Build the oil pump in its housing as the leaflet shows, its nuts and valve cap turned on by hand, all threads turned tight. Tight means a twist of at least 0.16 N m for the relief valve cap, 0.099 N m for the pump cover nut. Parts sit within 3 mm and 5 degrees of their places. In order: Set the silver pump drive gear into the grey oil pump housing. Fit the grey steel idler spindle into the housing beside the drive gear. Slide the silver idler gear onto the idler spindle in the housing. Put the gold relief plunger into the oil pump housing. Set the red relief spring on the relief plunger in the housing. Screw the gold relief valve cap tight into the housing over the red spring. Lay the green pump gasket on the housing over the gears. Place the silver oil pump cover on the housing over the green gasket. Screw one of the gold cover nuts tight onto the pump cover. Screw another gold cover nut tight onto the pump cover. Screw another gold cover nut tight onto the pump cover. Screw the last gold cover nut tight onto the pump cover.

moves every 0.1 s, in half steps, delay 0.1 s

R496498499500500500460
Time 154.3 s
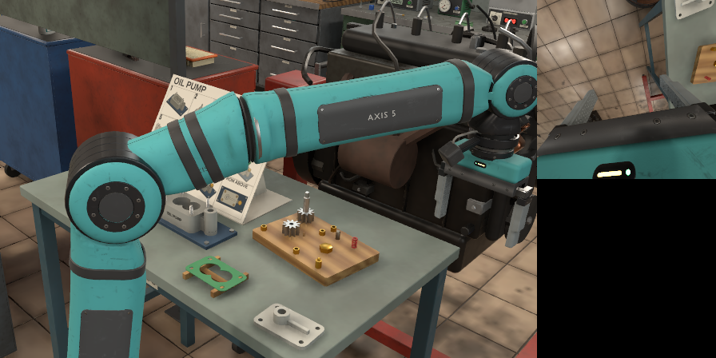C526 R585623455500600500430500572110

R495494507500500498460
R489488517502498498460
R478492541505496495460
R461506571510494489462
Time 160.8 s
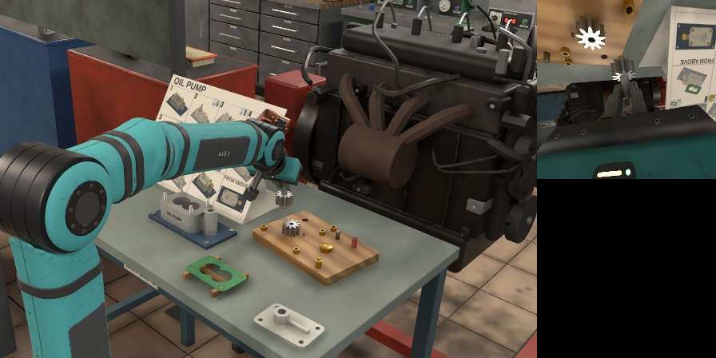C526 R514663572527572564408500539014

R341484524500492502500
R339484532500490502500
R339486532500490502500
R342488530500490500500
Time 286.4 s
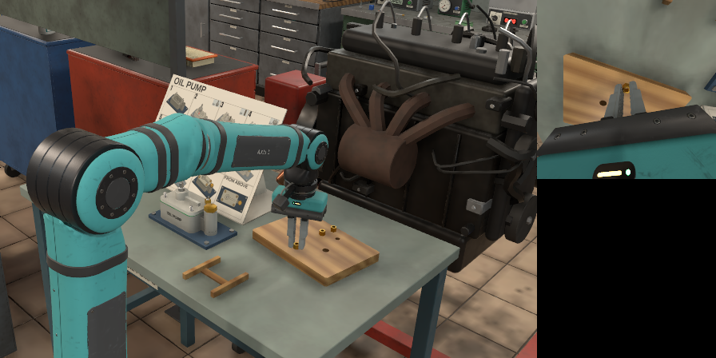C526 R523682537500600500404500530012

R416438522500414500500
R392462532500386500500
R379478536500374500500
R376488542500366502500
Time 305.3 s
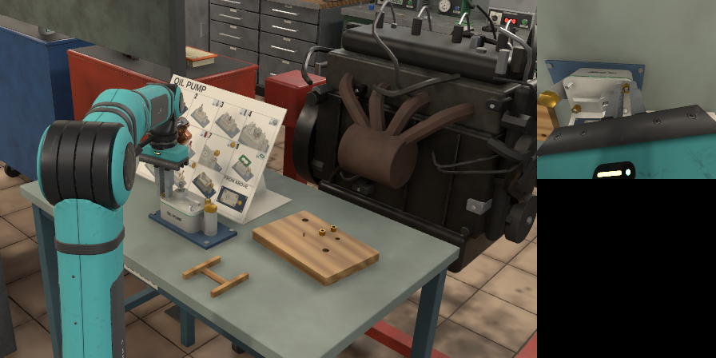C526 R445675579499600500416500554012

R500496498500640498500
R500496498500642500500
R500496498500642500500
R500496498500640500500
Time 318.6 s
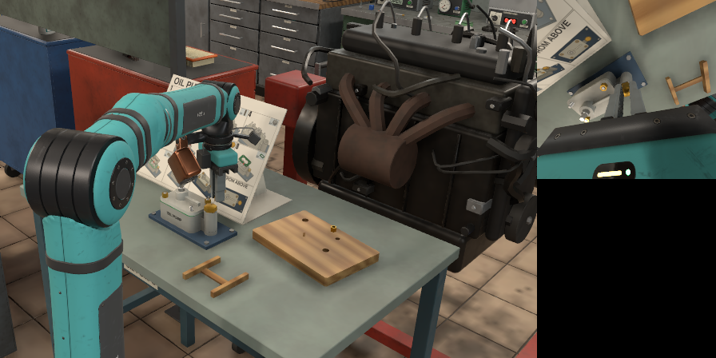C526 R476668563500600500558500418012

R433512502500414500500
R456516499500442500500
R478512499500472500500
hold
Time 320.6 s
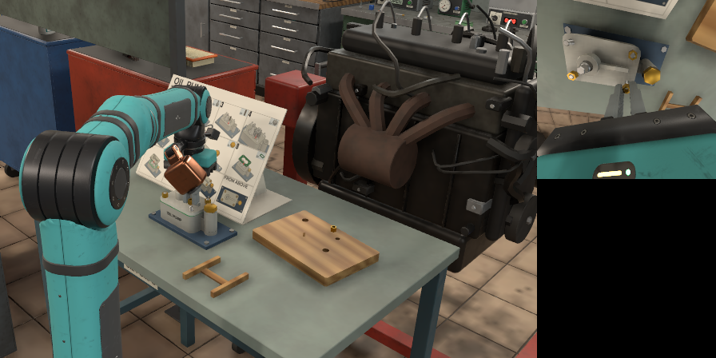C526 R462672563500600500595500467012

R501514496
R499512496
R500508498
hold
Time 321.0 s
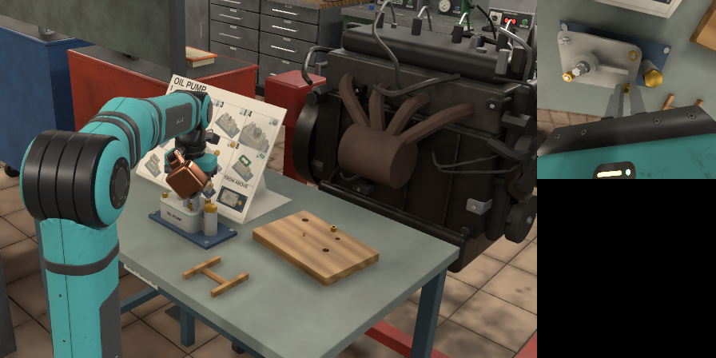C526 R462674563499600500595500469012

hold
R501500496500544500500
R501500496500590500500
R501500496500626500500
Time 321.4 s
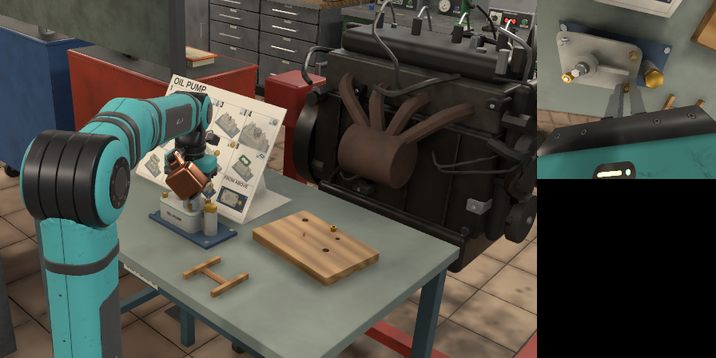C526 R462675563499600500593500464012

R501500496500636500500
R501500496500638500500
R501500496500638500500
R501500496500638500500
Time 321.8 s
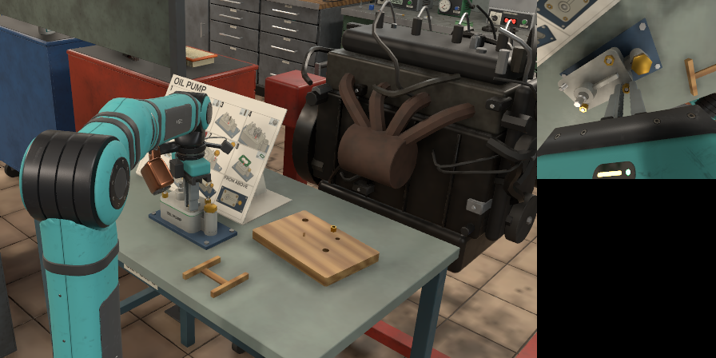C526 R462675563500600500544500410012

R501500496500638502500
R501500496500638502500
R501500496500640500500
R501500496500640500500
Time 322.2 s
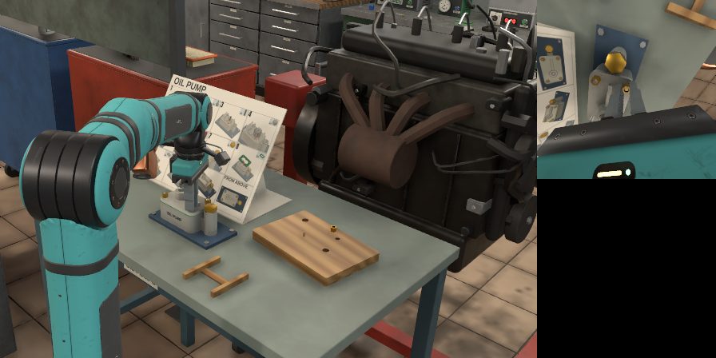C526 R462675563500600500465500406012

R501500496500640500500
R501500496500638500500
R501500496500638500500
R499500496500638500500
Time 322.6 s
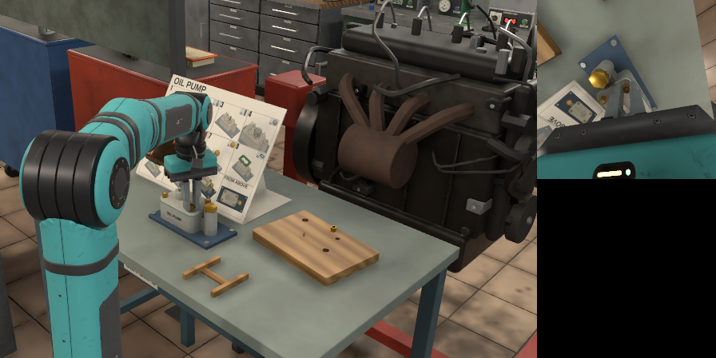C526 R462675563499600500408499461012

R499500496500638500500
R499500496500638500500
R499500496500638500500
R499500496498640500500
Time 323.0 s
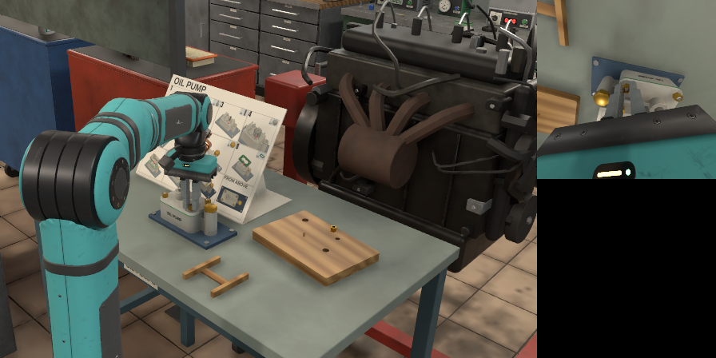C526 R462675563499600500408499540012

R501500496498640500500
R501500496498638500500
R500500498498638500500
R500500498498638500500
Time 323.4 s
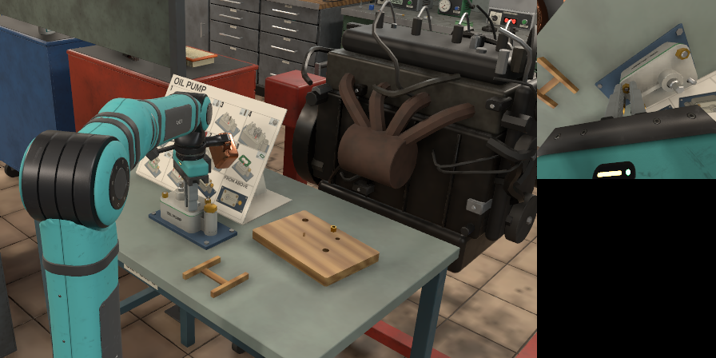C526 R462675563500600500466500594012

R500500498498640500500
R500500498500638500500
R500500498500638500500
R500500498500638500500
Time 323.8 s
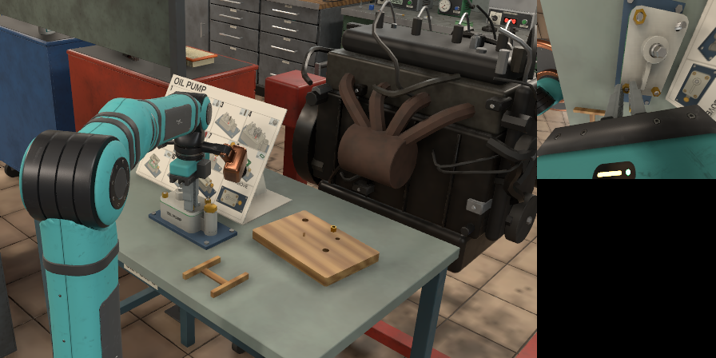C526 R462675563500600500544500590012

R500500498498640500500
R500500498498638500500
R501498496500610502500
R501498496500566502500
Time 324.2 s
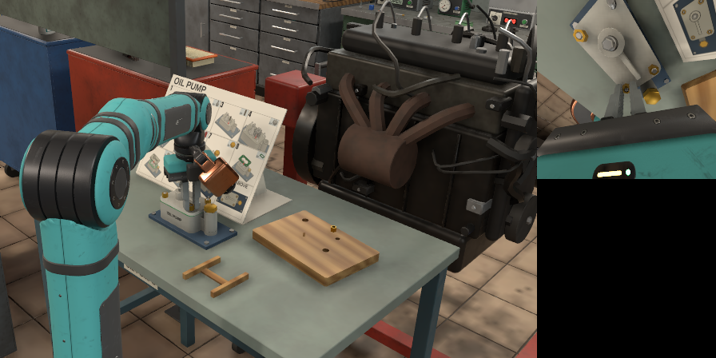C526 R462675563500600500596500529012

R501498496500528500500
hold
hold
hold
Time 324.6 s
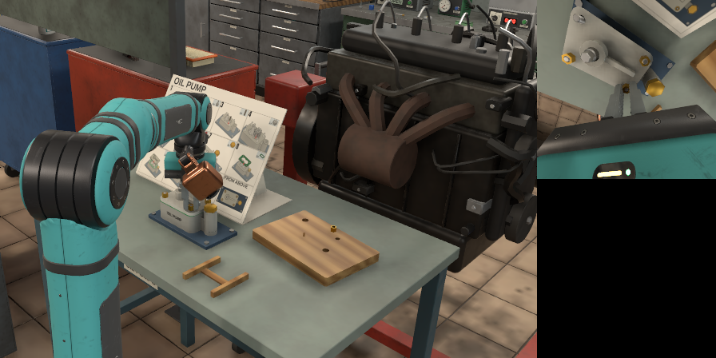C526 R462675563500600500600500501012

R500498498500500500510
R500498498500500500505
R500498498500490500500
R500498498500450500500
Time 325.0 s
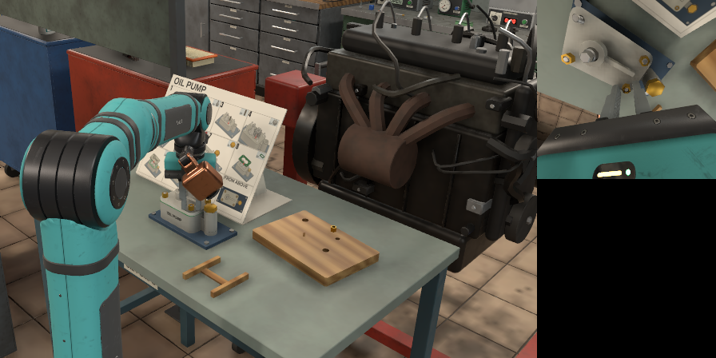C526 R462675563500600500600500501022

R501498496500406500500
R500498498500374500500
R498496498500362500500
R498496498500360500500
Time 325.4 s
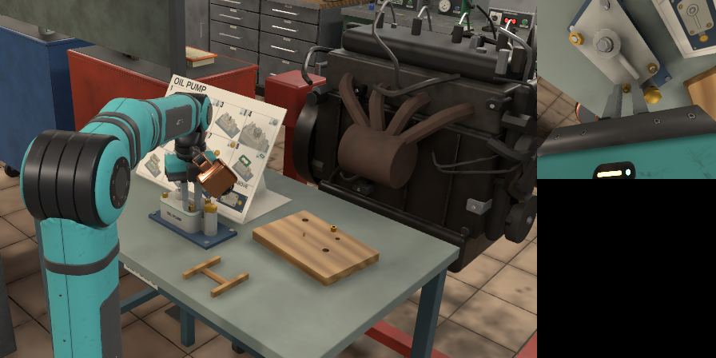C526 R462675563500600500591500542017

R499496496502358498500
R501498496502358498500
R501496496502358500500
R500496498500360500500
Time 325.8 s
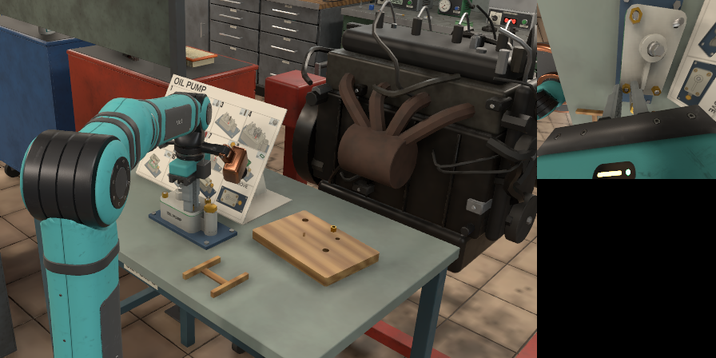C526 R462675563500600500530500596017

R500496498500360500500
R500498498502360500500
R500498498502360500500
R500498498502360500500
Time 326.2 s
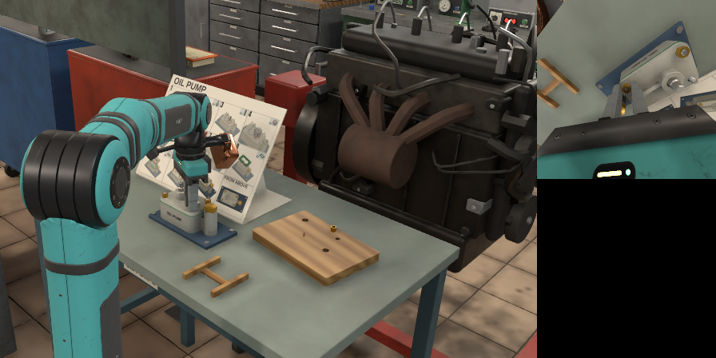C526 R462675563500600500449500586017

R500496498500360500500
R501496496500358500500
R501496496500358500500
R501498496500360500500
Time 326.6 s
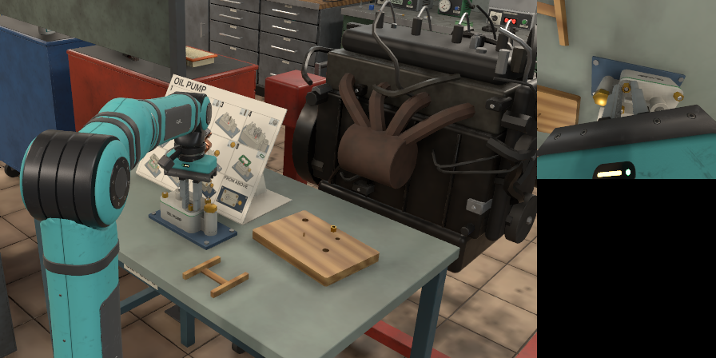C526 R462675563500600500402500521017

R498498498500360500500
R498498498500360500500
R500496498500360500500
R500496498500360500500
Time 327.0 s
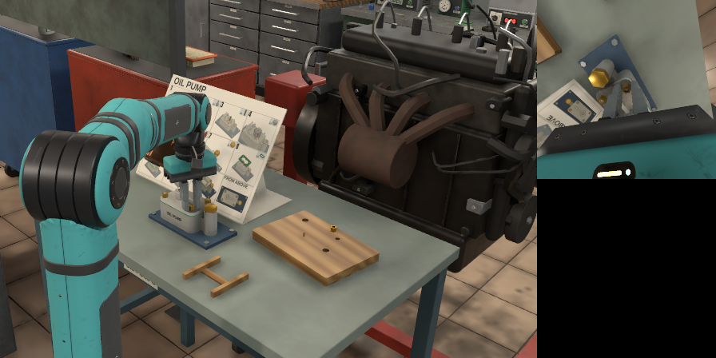C526 R462675563500600500419500442017

R500496498500360500500
R500498498500358500500
R500498498500358500500
R501498496498364500500
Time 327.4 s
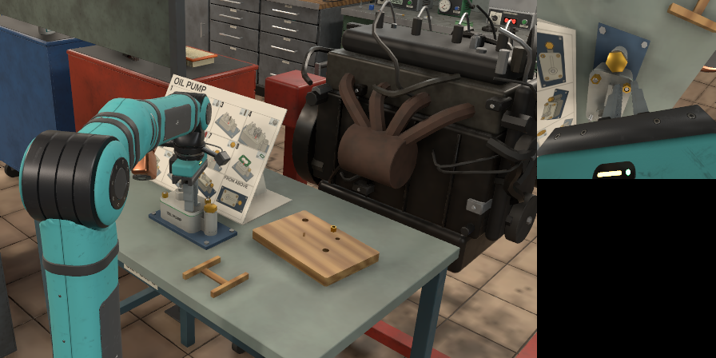C526 R462675563500600501488501401017

R501498496498402500500
R500498498498446500483
R500496498500482500500
hold
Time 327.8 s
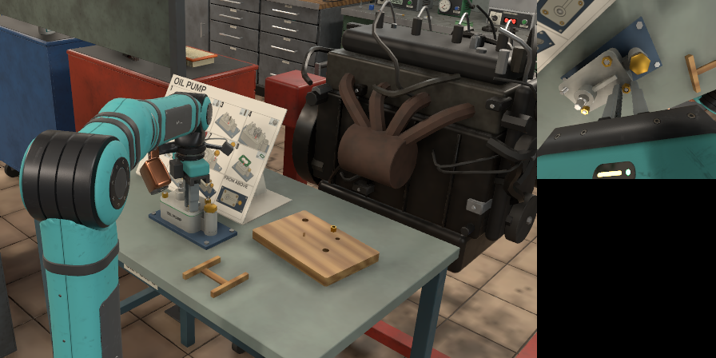C526 R462675563500600500549500413017

hold
R498496498500506500500
R498496498500542500500
R498496498500588500500
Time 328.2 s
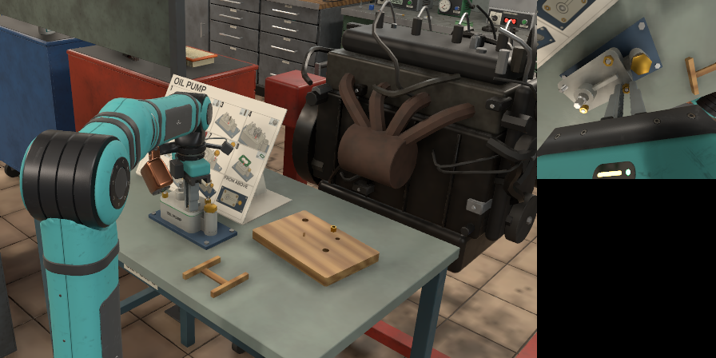C526 R462675563500600500550500414012

R500496498500622500500
R500496498502636500500
R500496498502640500500
R500496498502642500500
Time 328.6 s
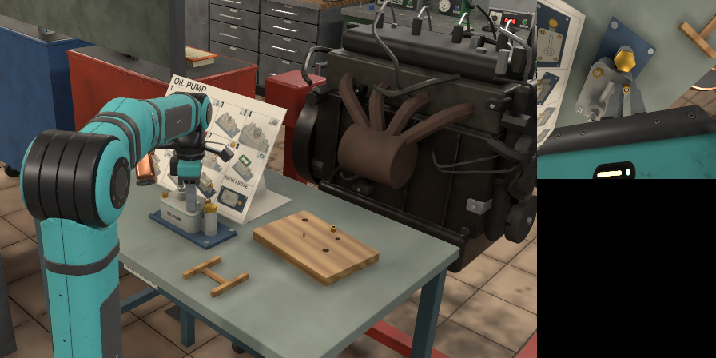C526 R462675563500600499493499400012

R500496498502640500500
R500496498502640500500
R500496498502640500500
R500496498502642500500
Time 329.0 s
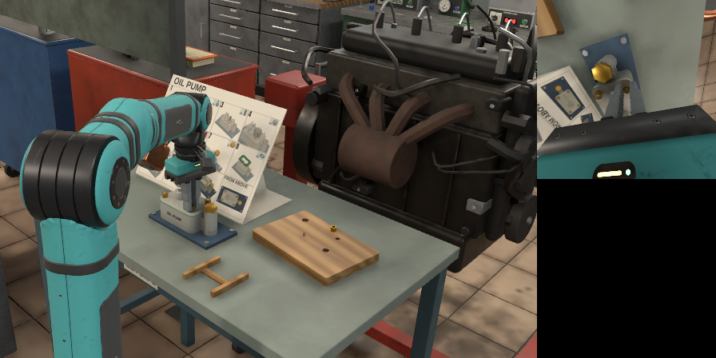C526 R462675563500600499422500438012

R500496498500640500500
R500496498500640500500
R500496498500640500500
R500496498500642498500
